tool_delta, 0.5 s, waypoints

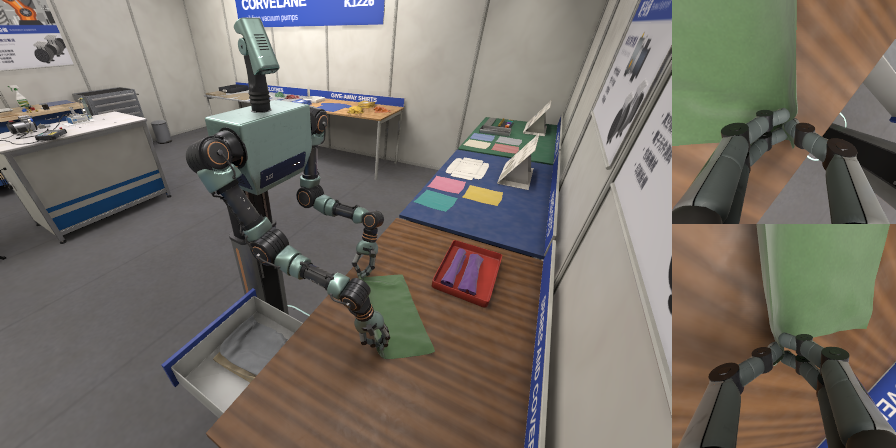R 129 860 604, 35 93 -3, 93 -35 11, 0, tips 0 -10 145, 12 2 145, -12 2 146. L 97 860 940, -18 93 -31, -98 -21 -6, 0, tips 0 9 145, 12 -2 146, -12 -3 146. Base. Camera 1716, -1 55 84, 100 2 0

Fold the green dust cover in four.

R500467508503503501500t500524486i500483491m500480489 L494523524494505499500t500474485i500520488m500518490 B500500500
